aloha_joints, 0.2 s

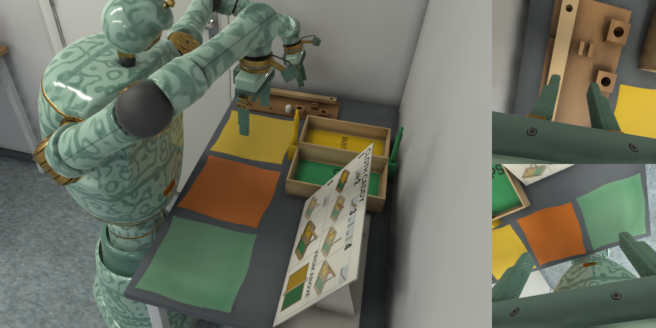R joints 140 9 -94 87 -91 117 -141, 411 11 398, 0 0 -100, 0 -100 0, 110. L joints 69 109 -81 93 120 -59 3, 338 661 113, 31 4 -95, 12 -99 0, 36. Torso joints 268. Base. Camera 714 -743 971, -30 69 -66, 92 39 0
[1.199, 1.910, -1.411, 1.625, 2.089, -1.029, 0.059, 0.33, 2.438, 0.163, -1.634, 1.514, -1.582, 2.037, -2.462, 1.00, 0.268, 0.000, 0.000, 0.000]

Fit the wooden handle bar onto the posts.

[1.214, 1.953, -1.500, 1.577, 2.170, -0.993, -0.095, 0.40, 2.439, 0.162, -1.634, 1.514, -1.583, 2.037, -2.463, 1.00, 0.268, 0.000, 0.000, 0.000]
